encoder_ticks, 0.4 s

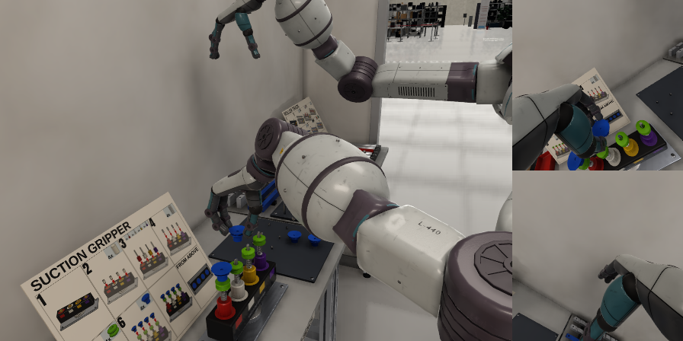R joints 97 11 -34 76 33 -111 31, 836 -53 583, 0 0 -100, 100 0 0, 119, tips 21 -14 152, 30 130 154, 6 130 155. L joints 62 71 -49 121 53 -70 47, 638 357 235, 3 0 -100, -100 0 -3, 32, tips 21 -32 153, 34 -86 155, 9 -83 153. Torso joints 543. Base. Camera 262 1032 670, 40 -84 -36, -91 -42 -4
3149,2168,1659,2909,2426,790,2406,119,21,-14,152,30,130,154,6,130,155,2750,2861,1496,3420,2649,1252,2581,32,21,-32,153,34,-86,155,9,-83,153,543,0,0,2048

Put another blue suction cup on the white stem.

3149,2168,1658,2908,2426,790,2405,119,21,-14,152,30,130,154,6,130,155,2713,2913,1501,3415,2668,1312,2561,17,23,-39,152,33,-81,153,9,-81,153,543,0,0,2048
